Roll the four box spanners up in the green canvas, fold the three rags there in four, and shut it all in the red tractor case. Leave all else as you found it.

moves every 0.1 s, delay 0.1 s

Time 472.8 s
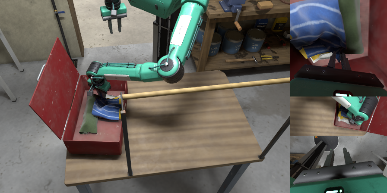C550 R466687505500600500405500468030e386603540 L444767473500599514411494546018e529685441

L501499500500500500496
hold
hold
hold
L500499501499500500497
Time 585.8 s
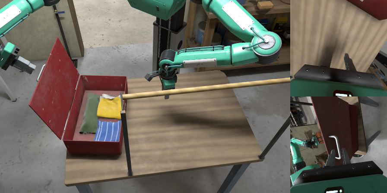C550 R386688439573568498432573502022e393643521 L527737450500600500477500597039e614653436

R514510503
R514511503
R512510503
R510507503
R507505502
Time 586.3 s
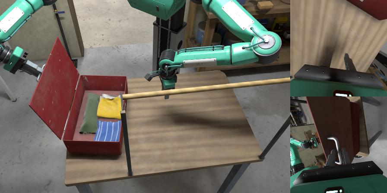C550 R392693439573568498432573502022e388646526 L527737450500600500477500597039e614653436

hold
hold
R501499503500500500496
R501499503
R500499502500500500496
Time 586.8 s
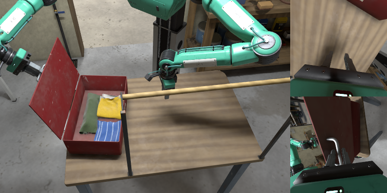C550 R394695439573568498432573502018e387646527 L527737450500600500477500597039e614653436

hold
R501499502499500500496
hold
R500499503500500500497
hold
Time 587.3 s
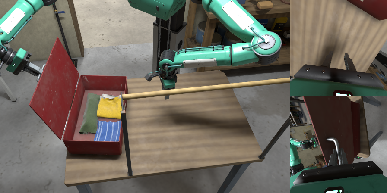C550 R394695439573568498432573502010e387646527 L527737450500600500477500597039e614653436

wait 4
R500498504
hold
hold
hold
R502497504
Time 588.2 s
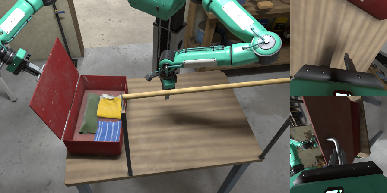C550 R394695439573568498432573503010e387646527 L527737450500600500477500597039e614653436

R504497504
R508496504499499502500
R512494504500499503500
R517493504500499504500e497492504
R522493505500499505500e495489504
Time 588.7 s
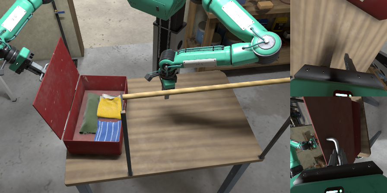C550 R398693439571571498429571503010e385645529 L527737450500600500477500597039e614653436

R526493505500499506500
R527494505500498506500
R529495505500498506500
R529497505500499506500
R529498505500498506500
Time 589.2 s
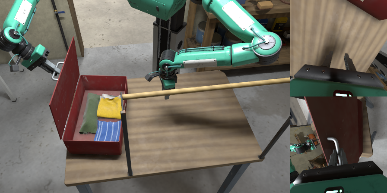C550 R412691438562578497422562503010e382639533 L527737450500600500477500597039e614653436

R529500505500498507500
R529501505501498507500
R529503505501499506500
R529504505500498506500
R528506505500498506500
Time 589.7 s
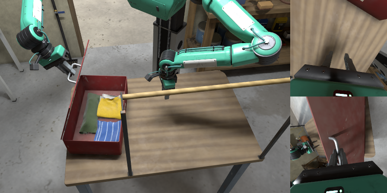C550 R427693438552586498415552503010e383635531 L527737450500600500477500597039e614653436

R528507505501498507500
R527509505501499507500
R527510505500499507500
R526512505500499506500
R526513505501498506500e515496485
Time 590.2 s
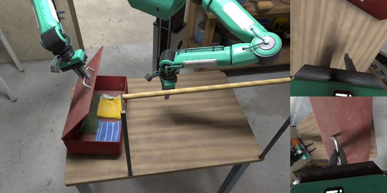C550 R441698437540592497408540503010e388632526 L527737450500600500477500597039e614653436

R524515506501498507500
R524516505501499507500
R523517505501499506500
R522519505501499506500
R520520505501499507500
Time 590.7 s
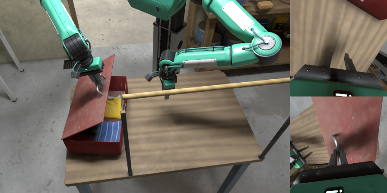C550 R453708437528596498404528503010e395630519 L527737450500600500477500597039e614653436

R519521505501499507500
R518521505501499506500
R515520505501499506500
R513518505501499505500
R511516505501499504500
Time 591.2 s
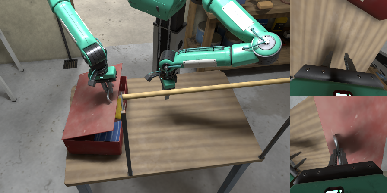C550 R462720437516599499401516503010e405632512 L527737450500600500477500597039e614653436

R510515505501499504500
R508514505501499504500
R508513505501500503500
R507512505501500503500
R506512505501499503500
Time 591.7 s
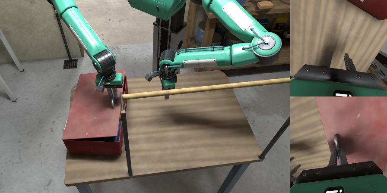C550 R466729437508600499400508503010e411635507 L527737450500600500477500597039e614653436

R506510505501499502500
R505509505500500502500
R504507505500500502500
R504507505
R504506505501500501500
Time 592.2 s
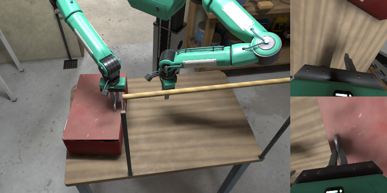C550 R467735437503600499400503503010e415637505 L527737450500600500477500597039e614653436

R504506505501500501500
R504504505501499501500
R503503505501499501500
R503502505501500501500
R503502505
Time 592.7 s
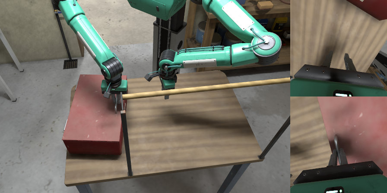C550 R468738437500600499400500503010e418639504 L527737450500600500477500597039e614653436

hold
hold
R503502504501500500514 L500499501500500500515
R502501504501500500530 L500499501500500500529
R500498502
R498494500500500499506 L500499501500500500519
